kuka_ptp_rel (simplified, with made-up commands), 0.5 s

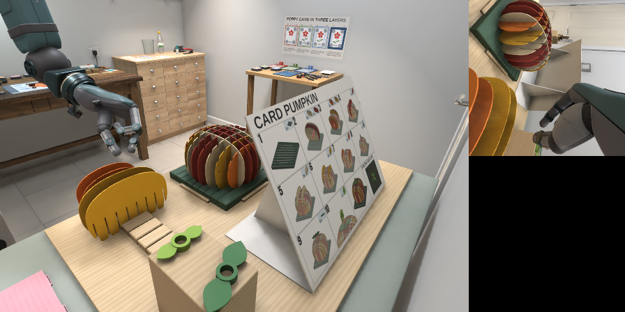R joints 95 73 95 -51 -58, -22 -640 1019, -56 -52 -64, 60 -79 12, 3, tips 15 34 124, 16 59 126, 7 44 74. Torso joints 941. Base. Camera -368 -996 1246, 82 31 -47, 36 -93 1

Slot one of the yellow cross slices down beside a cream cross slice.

PTP_REL {A1 0.13, A2 -0.01, A3 0.01, A4 0.01, A5 -0.03}
SET_base({forward 154.1, left -17.9, turn_left -13.81})
